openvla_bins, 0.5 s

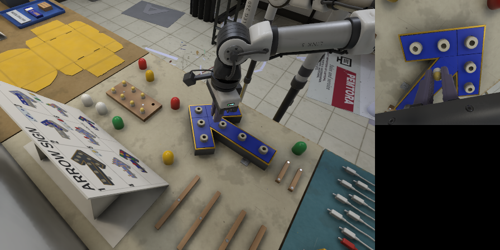R 83 -28 584, -4 60 80, -23 -79 57, 14. Base. Camera 548, 4 -60 -80

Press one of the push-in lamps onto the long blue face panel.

211 169 103 130 91 78 17 128 128 128
